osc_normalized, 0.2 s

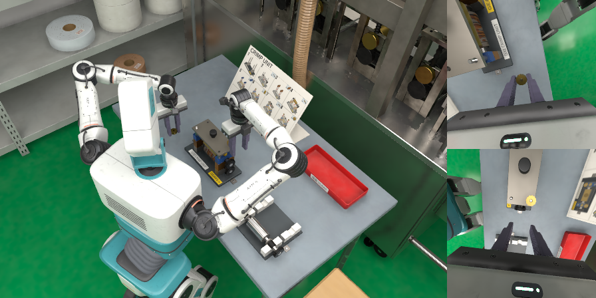R 414 -109 216, 0 -1 -100, 94 -34 0, 46. L 409 217 118, 0 -1 -100, -90 44 0, 29. Base. Camera -440 -624 1422, 53 36 -77, 57 -82 0

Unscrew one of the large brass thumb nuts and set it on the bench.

[0.053, 0.083, -0.006, 0.009, -0.008, -0.236, 0.27, -0.037, 0.092, -0.144, -0.002, -0.002, -0.206, 1.00, 0.000, 0.000, 0.000]
